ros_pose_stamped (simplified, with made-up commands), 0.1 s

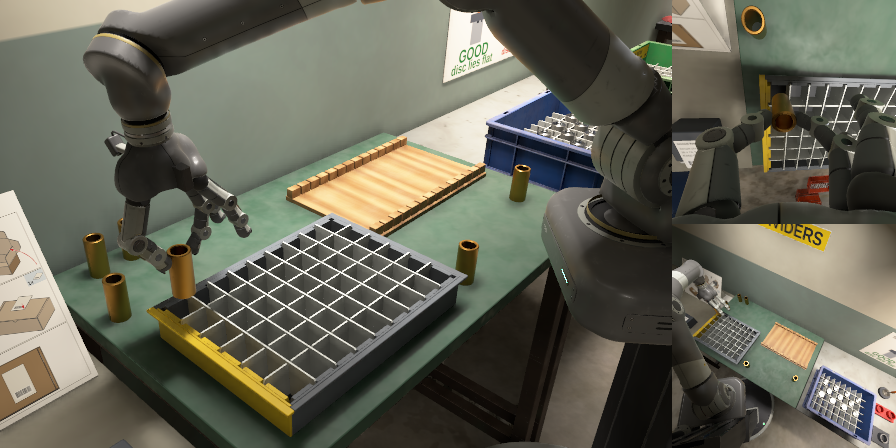R 699 83 1012, -6 -8 -99, -61 -78 10, 27, tips 0 -27 175, 30 95 176, 0 24 178, -30 95 176. Base. Camera 433 822 1501, 5 -86 -51, -100 -7 2
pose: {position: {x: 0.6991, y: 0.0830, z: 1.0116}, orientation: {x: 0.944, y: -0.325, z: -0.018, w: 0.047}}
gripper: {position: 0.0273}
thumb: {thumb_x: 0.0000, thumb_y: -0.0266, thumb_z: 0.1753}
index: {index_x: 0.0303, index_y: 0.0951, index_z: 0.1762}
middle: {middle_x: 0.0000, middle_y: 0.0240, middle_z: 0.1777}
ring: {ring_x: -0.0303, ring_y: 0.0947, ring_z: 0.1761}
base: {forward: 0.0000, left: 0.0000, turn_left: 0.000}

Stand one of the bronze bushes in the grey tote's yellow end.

pose: {position: {x: 0.6997, y: 0.0822, z: 1.0074}, orientation: {x: 0.944, y: -0.325, z: -0.015, w: 0.044}}
gripper: {position: 0.0127}
thumb: {thumb_x: 0.0000, thumb_y: -0.0032, thumb_z: 0.1665}
index: {index_x: 0.0303, index_y: 0.0948, index_z: 0.1763}
middle: {middle_x: 0.0000, middle_y: -0.0107, middle_z: 0.1614}
ring: {ring_x: -0.0303, ring_y: 0.0949, ring_z: 0.1760}
base: {forward: 0.0001, left: 0.0000, turn_left: 0.000}
